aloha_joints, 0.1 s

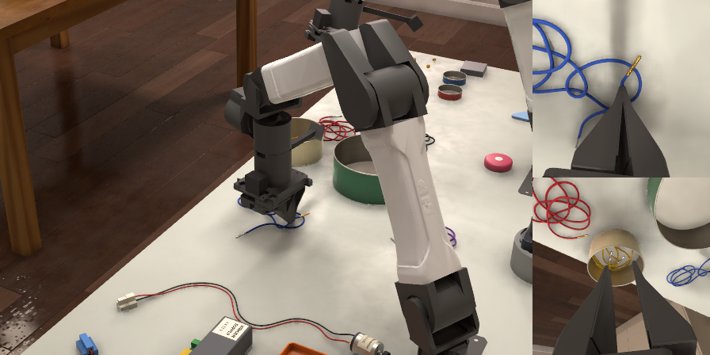R joints 17 21 72 77 83 -30, 411 -192 151, 13 16 -98, -74 67 1, 22. L joints 28 29 93 59 89 106, 390 75 14, -2 -1 -100, -98 21 2, 0. Camera -152 1158 785, 41 -76 -50, -88 -48 1
[0.485, 0.508, 1.618, 1.030, 1.554, 1.843, 0.00, 0.303, 0.367, 1.251, 1.349, 1.456, -0.520, 0.30]

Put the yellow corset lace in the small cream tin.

[0.469, 0.506, 1.590, 1.049, 1.554, 1.851, 0.00, 0.303, 0.367, 1.251, 1.349, 1.456, -0.520, 0.30]
